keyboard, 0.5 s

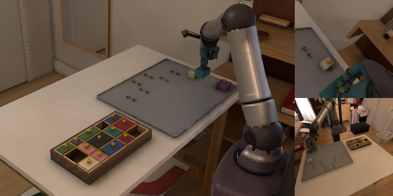R 295 753 1506, 0 100 0, 28 0 96, 7, tips 15 35 125, 24 57 126, 6 57 126, -10 41 60, -21 40 55. Base. Camera 880, 3 53 85, 100 -6 0

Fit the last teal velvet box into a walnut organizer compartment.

> a77 s107 x7 ring 0 1 -1
